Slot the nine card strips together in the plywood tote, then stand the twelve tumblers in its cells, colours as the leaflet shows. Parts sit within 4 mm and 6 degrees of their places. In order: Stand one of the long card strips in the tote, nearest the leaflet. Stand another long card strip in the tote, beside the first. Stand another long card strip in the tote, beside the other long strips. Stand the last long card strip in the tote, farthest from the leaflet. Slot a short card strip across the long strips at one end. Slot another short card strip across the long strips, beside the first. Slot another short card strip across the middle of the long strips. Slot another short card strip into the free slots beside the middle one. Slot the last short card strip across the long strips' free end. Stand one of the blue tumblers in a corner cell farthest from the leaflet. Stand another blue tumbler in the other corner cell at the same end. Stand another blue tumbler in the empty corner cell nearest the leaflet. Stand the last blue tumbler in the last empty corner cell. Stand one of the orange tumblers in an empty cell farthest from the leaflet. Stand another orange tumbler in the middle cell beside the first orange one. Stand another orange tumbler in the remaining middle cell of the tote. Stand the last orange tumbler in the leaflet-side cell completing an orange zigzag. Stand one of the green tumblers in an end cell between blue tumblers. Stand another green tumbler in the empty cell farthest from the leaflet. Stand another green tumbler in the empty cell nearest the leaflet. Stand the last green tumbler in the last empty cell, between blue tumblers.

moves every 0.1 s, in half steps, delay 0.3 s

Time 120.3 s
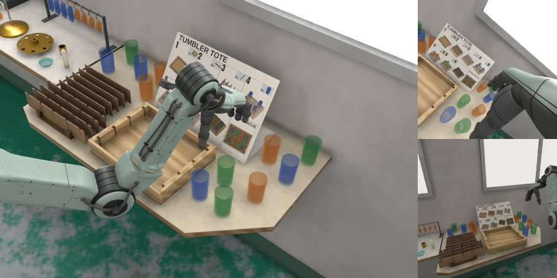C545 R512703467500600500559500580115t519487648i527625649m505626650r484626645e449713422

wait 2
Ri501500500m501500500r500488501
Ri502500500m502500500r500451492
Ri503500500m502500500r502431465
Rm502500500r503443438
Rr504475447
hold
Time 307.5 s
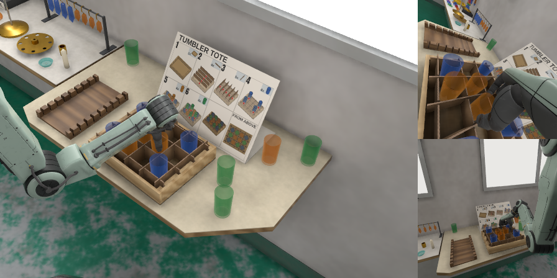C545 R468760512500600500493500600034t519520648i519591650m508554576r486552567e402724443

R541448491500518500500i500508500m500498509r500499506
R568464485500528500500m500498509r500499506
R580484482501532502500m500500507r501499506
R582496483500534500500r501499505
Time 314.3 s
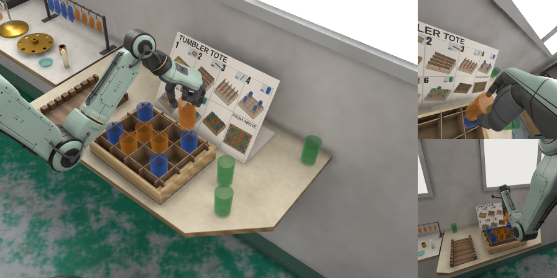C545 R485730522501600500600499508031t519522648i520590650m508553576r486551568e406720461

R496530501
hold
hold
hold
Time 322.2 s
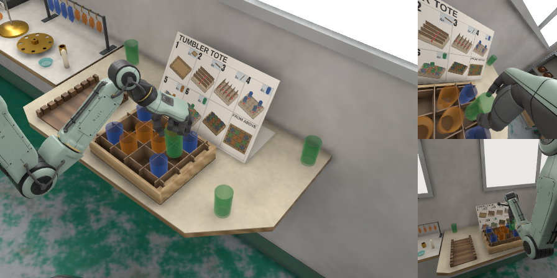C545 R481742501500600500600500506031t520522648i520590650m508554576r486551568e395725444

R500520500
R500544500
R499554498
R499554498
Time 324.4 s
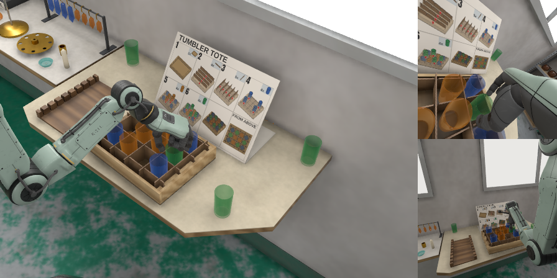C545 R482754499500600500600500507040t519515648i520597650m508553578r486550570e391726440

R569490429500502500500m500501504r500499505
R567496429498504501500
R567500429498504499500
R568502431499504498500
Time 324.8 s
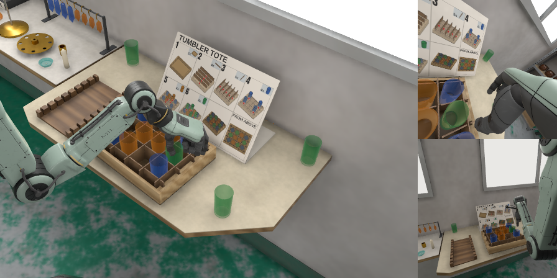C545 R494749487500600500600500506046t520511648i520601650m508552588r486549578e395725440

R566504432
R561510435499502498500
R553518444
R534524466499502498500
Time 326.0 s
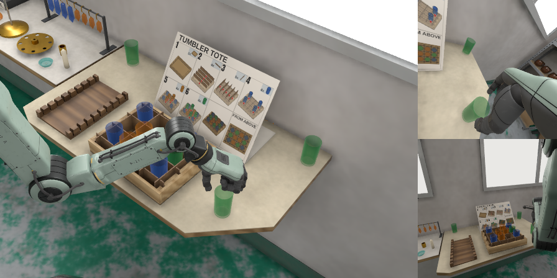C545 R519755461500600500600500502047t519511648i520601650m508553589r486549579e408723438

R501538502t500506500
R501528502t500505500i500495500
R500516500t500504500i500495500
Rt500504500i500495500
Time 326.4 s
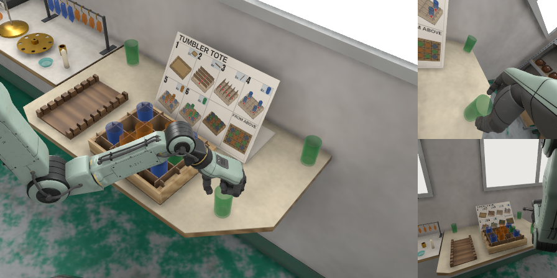C545 R519761461500600500600500502039t520516648i520597650m508553589r486549579e407723438

Rt500503500i500495500
Rt500499500i500495500
Rt500501500i500497500
Rt501507499i501493499m500500498r500500498
Rt501513498i502489498m500500496r500500496
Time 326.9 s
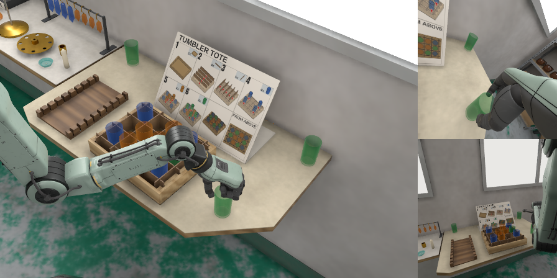C545 R519763461500600500600500502032t519520648i520591650m508553589r486549579e406723438

Rt501513498
Rt500514498i501487498m500500496r500500497
Rm500500496r500500497
Rm500500496r500501497
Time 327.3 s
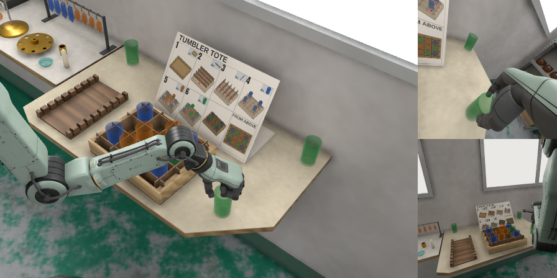C545 R519763461500600500600500502031t520521648i520589650m508553586r486549576e406723438

R500494500t501513499m500500496r500501497
R500466500m500500496r500501497
R500436500
R500412500m500501497r500501497
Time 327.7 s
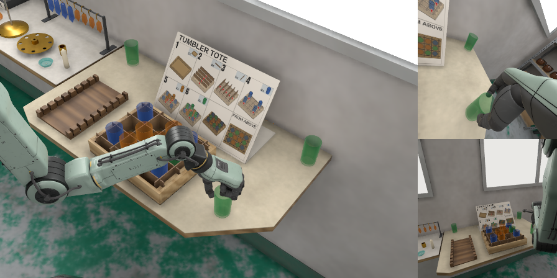C545 R519763461500600500600500502030t519521648i519589650m508553581r486549572e406723438

R499400502
R496396507
R488404516
R467430538
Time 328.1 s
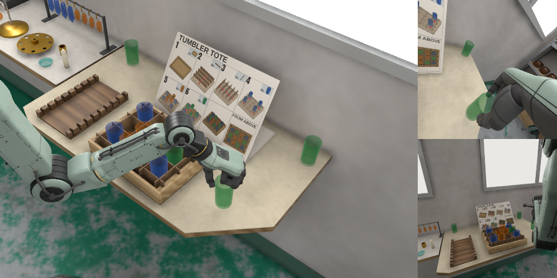C545 R519745461501600500600499502031t519522649i519589650m508554576r486551568e411722439

R447460563499498502500
R433482573
R427494573
R423500567500498500500
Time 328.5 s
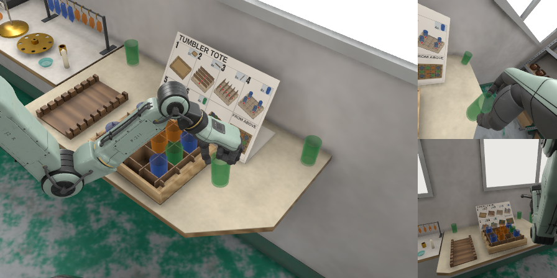C545 R512730469500600500600500502031t519522649i519589650m508554576r486551568e414721442

R420500562
R414500557501498502500
R411500552501496502500
R407502545
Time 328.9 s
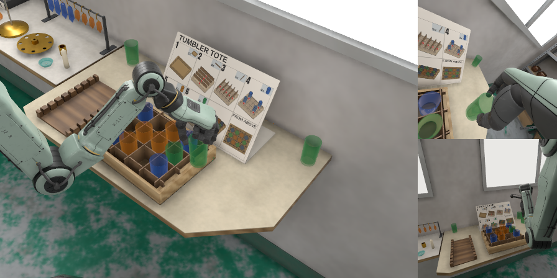C545 R495729484501600499600499503031t519522649i519589650m508554576r486551568e404723445

R403502540501498504500
R403502532501498504500
R408510526501498502500
R424534519501498502500
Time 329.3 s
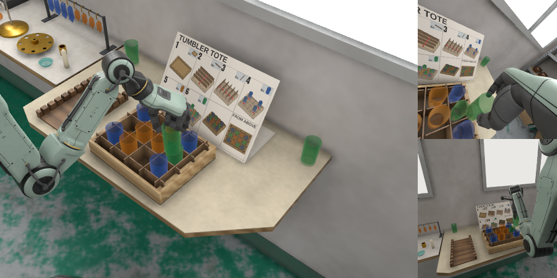C545 R474729495501600499600499505031t519521649i519589650m508554576r486551568e394725443

R449554512
R474556505
R492542500
R498522501
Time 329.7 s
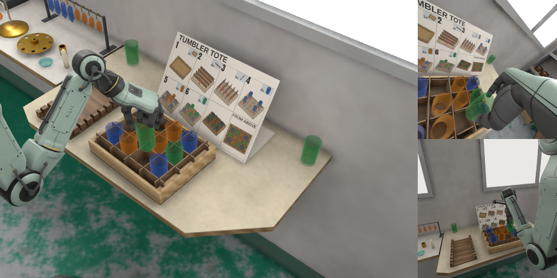C545 R458736499501600499600499506031t519521649i519589650m508554576r486551568e385726436

hold
hold
hold
hold
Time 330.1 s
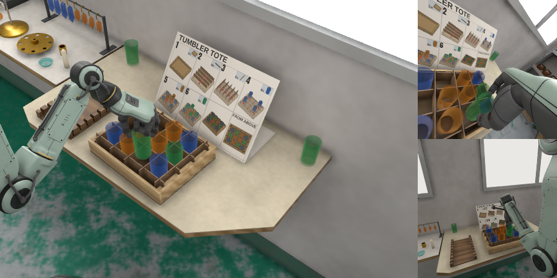C545 R457742499500600500600500506031t519521649i519589650m508554576r486551568e382727433

R502522499
R502544499
R499554498
R498554499
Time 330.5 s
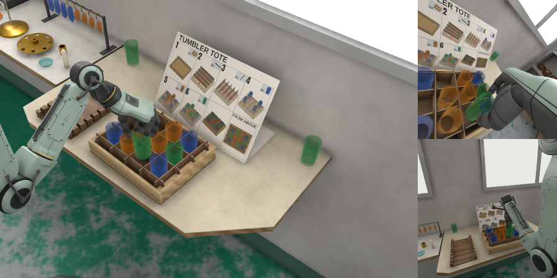C545 R457744500500600500600500506031t519521649i519589650m508554576r486551568e382727432

R499548498
R500540500
R500530500
R500520500
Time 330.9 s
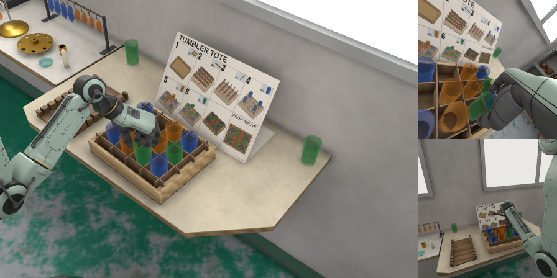C545 R457755499500600500600500506031t519521649i519589650m508554576r486551568e379726428

R500508500
hold
hold
hold
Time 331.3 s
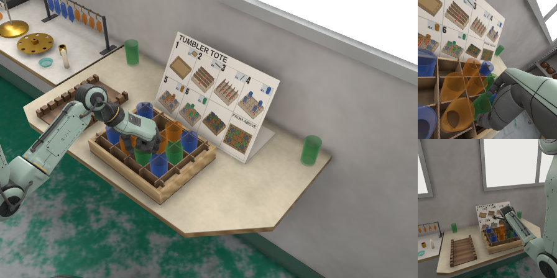C545 R457760499500600500600500506031t519522649i519589650m508554576r486551568e378726427

R500504500t501507499i501494499
Rt501500500i500499500
Rt500499500i500501500
R498502501t500499500
R498500501t500499500i500501500
R500492500t500498500
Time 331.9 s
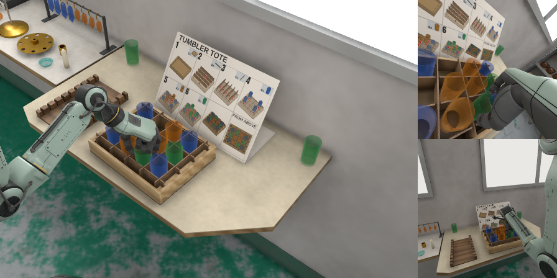C545 R457760499500600500600500506032t519521649i519591650m508554576r486551568e378726427

R500466500t500495500i500504500m500500501r500500501
R500440500t500493500i500508500m500499506r500498505
R500430500t500493500i500508500m500500507r500499506
R500436500m500500507r500499507
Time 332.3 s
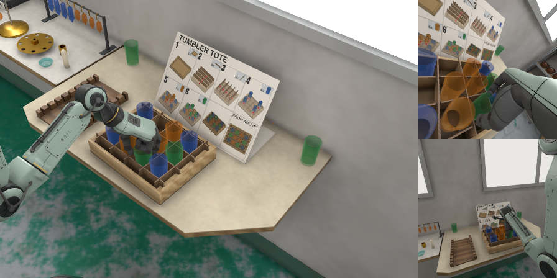C545 R457759499500600500600500506035t519519649i519592650m508554576r486551568e378726427

R501462502m500500507r500499506
R501488502m500499506r500499505
R502498499
hold
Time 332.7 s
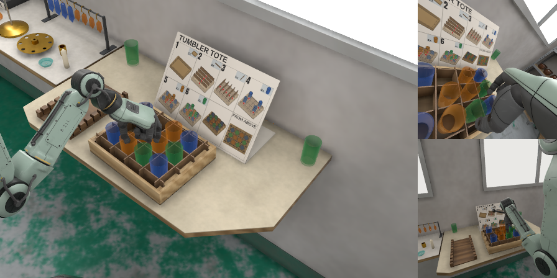C545 R457745499500600500600500506046t519512649i519601650m508553584r486549576e381727431

R498500501 B501500498
B506500491
B515500478
R504502501 B524499465
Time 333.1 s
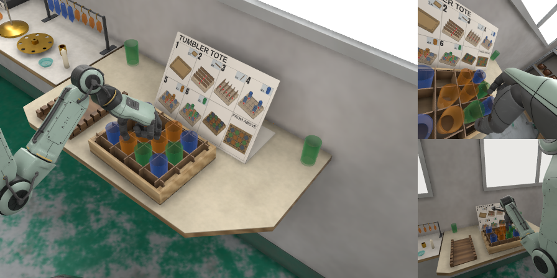C545 R457744499500600500600500506046t519511649i519601650m508552589r486548579e381727432

B531499455
B535498450
B536498449
B532499455
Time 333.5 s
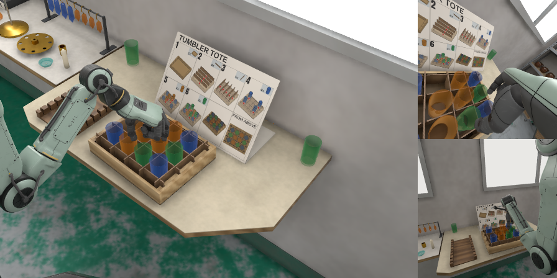C545 R468744497500600500600500498046t519511649i519601650m508552589r486548579e389727437

R499498498 B525499465
B516500476
R496498499
hold
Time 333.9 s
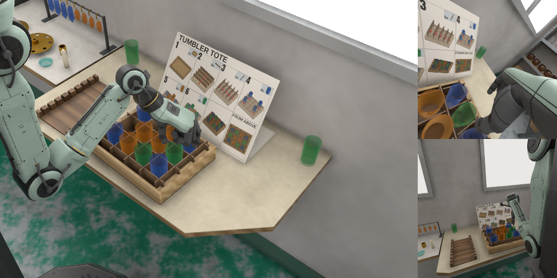C545 R490745493500600500599500484046t519511649i519601650m508552589r486548579e402727445

hold
hold
hold
hold
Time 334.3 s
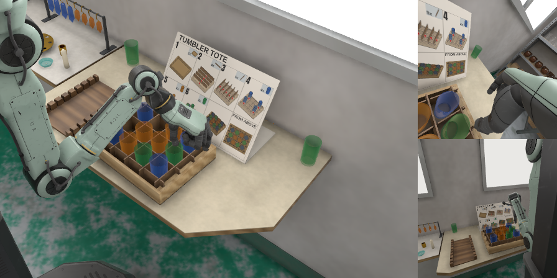C545 R493744492500600500598500481046t519511649i519601650m508552589r486548579e403727445

hold
hold
R531500506504502499500
R566502515506504498500
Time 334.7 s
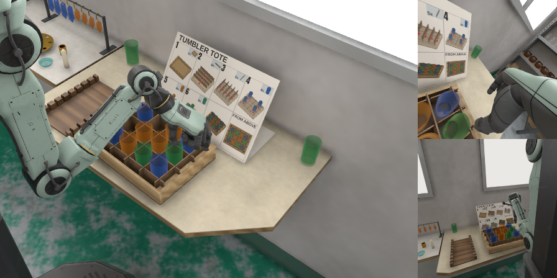C545 R493744492500600500598500481046t519511649i519601650m508552589r486548579e403727445

R588504519508504498500
R599504520510504497500
R601504519512506497500
R599502520511506495500
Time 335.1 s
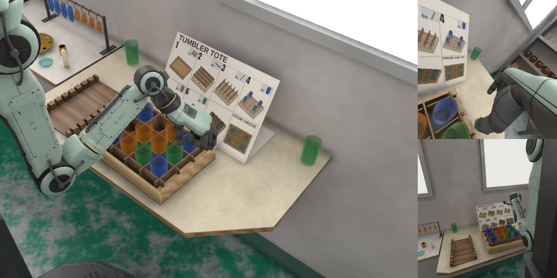C545 R500744493500600502598500479046t519511649i519601650m508552589r486548579e408726449

R600502522511506495500
R602504523511506495500
R603504521511506495500
R601502519509506495500
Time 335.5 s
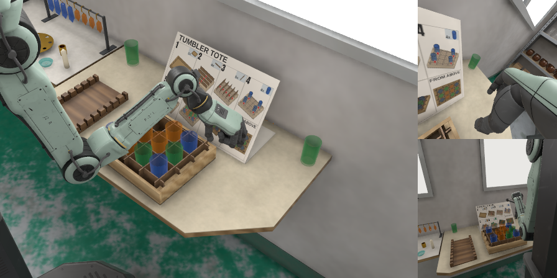C545 R525745499502599511597500475046t519511649i519601650m508552589r486548579e427723458

R600502522511506495500
R602502521510506493500
R602504521510506493500
R600504522511506495500
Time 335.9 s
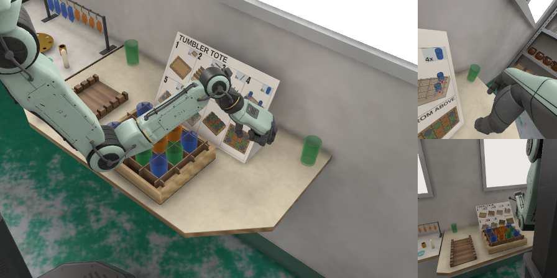C545 R545746503504598517596500472046t519511649i519601650m508552589r486548579e439719463

R597504518511506495500
R593504520509506495500
R582508517509506495500
R571514515509506495500
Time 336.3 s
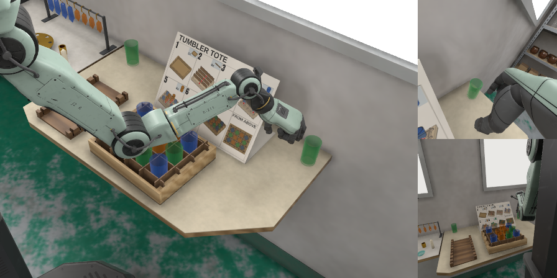C545 R571747509508596525595500467046t519511649i519601650m508552589r486548579e460707468

R556520513
R533526507503502495500
R515528502
R504516501
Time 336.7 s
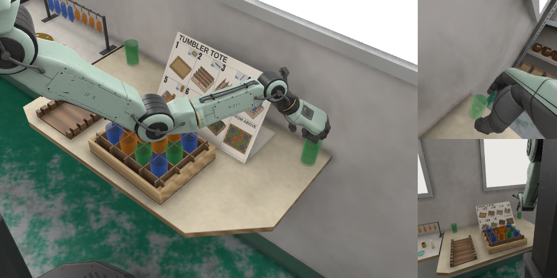C545 R589750513511595531593501464046t519511649i519601650m508552589r486548579e473695472

hold
hold
hold
hold
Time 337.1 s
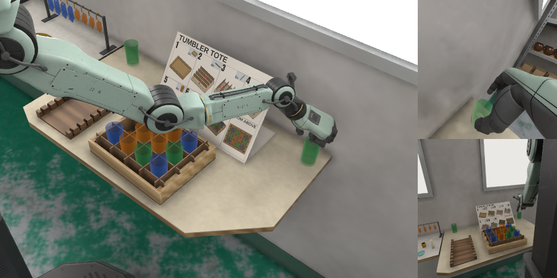C545 R592754513513594532593500463046t519511649i519601650m508552589r486548579e475693472

R499520502t500503500i500498500
R499538502t500505500i500495500
R499538502
R499528502t500505500i500495500
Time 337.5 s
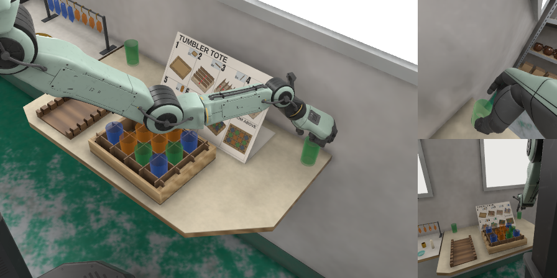C545 R592756513513594532593500463046t519512649i519601650m508552589r486548579e475693473

R499516502t500504500i500495500
Rt500504500i500495500
Rt500504500i500494500
Rt500504500i500494500
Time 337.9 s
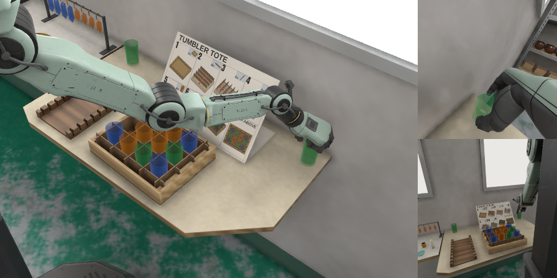C545 R592762514513594532593500463037t519517649i519595650m508552589r486548579e476692473

Rt500499500i500499500
Rt501504499i501495499m500500499r500500499
Rt501510498i501490498m500500496r500500497
Rt501513498i502487498r500500496
Rm500500496r500500496
Rt501513498i502487498m500500496r500500497
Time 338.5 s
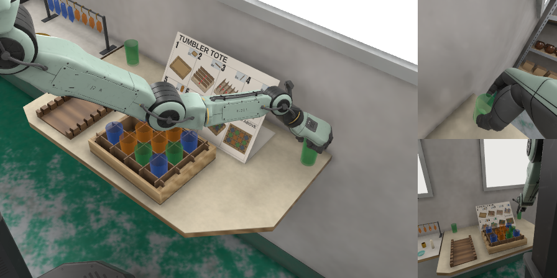C545 R592762514513594532593500463032t519520649i519590650m508552589r486548579e476691473

Rm500500496r500501497
Rm500500496r500501497
hold
Rm500500496r500501497
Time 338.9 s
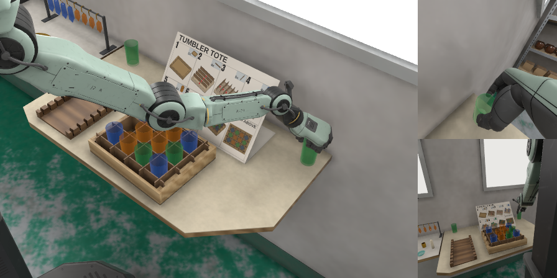C545 R592762514513594532593500463031t519521648i520589650m508553583r486549574e476691473

hold
R500498500m500501497r500501497
hold
hold
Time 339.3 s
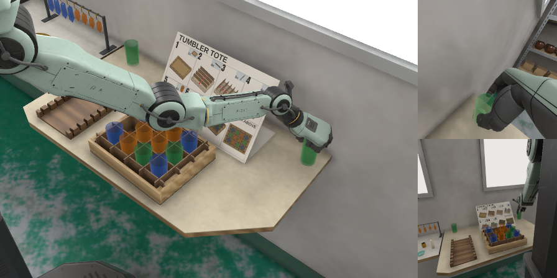C545 R592762514513594532593500463031t519521648i520589650m508553579r486550571e476691473

R500466500
R500432500
R500410500
R498400501501500502500
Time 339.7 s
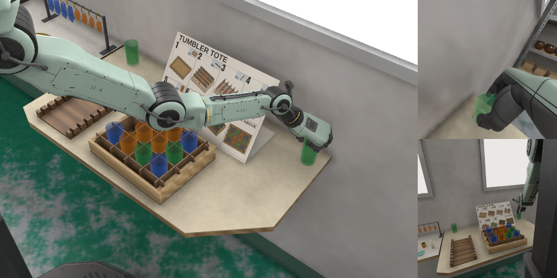C545 R592762514513594531593500463031t519521648i520589650m508554576r486551568e475692473

R496394501
R489400499
R466422499500496500500
R442444500500492500500
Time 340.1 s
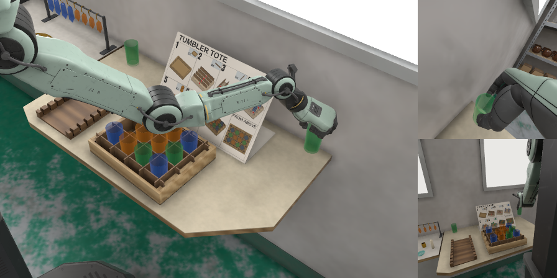C545 R592741514513594532593500463031t519521648i520589650m508554576r486551568e474694473

R421466499501492502500
R406482497501490502500
R398496500499488502500
R397502502499488502500
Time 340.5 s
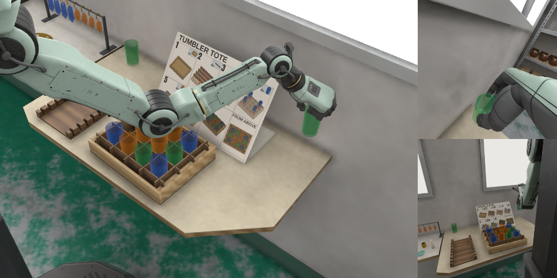C545 R585727514513594532594499465031t519521648i520589650m508554576r486551568e470698472

R395502505501488502500
R395502505501490502500
R396500508499490502500
R397500510499488502500
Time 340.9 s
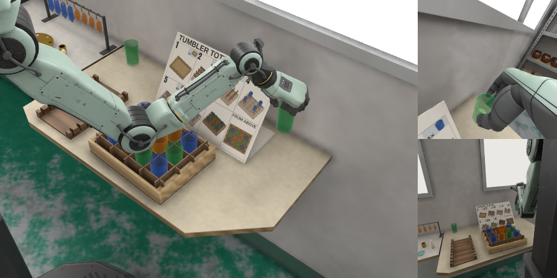C545 R563724514510594533596499472031t519521648i520589650m508554576r486551568e456710468

R396502513501488502500
R396502515501488504500
R397500519501488504500
R398500521499488502500
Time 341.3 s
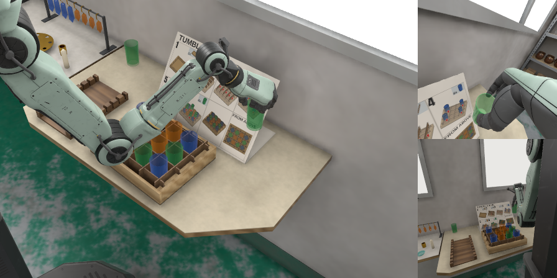C545 R537724516508594533598499481031t519521648i520589650m508554576r486551568e436720464

R398502522499488502500
R399502524501488502500
R399502526501490502500
R400500530501490502500
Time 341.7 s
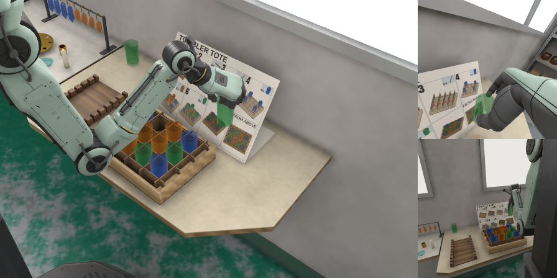C545 R514724520505594534599499489031t519521648i520589650m508554576r486551568e423724460

R401500532501488502500
R402502534499488502500
R402508536499488502500
R406520535501488502500
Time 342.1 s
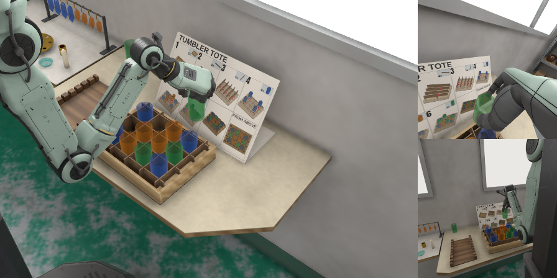C545 R492724527502594534600499496031t519521648i520589650m508554576r486551568e412726455

R425542527501492504500
R451564518501494504500
R476564509
R492550502
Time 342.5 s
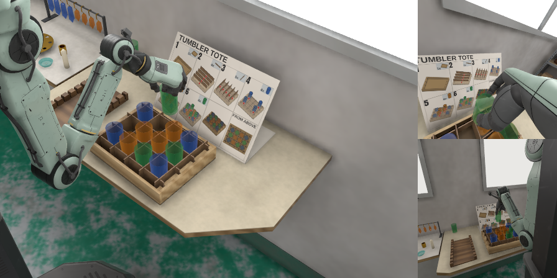C545 R471727534500594534600499504031t519521648i520589650m508554576r486551568e405727449

R498530501
R500512500
hold
hold
